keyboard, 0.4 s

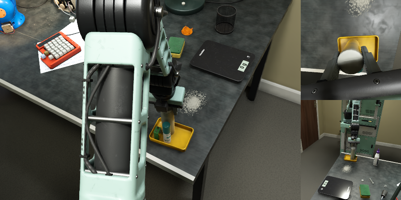R -8 763 574, 5 98 20, 96 0 -27, 42. Camera 885, -6 78 63, 100 8 0

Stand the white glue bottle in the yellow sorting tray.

> z28
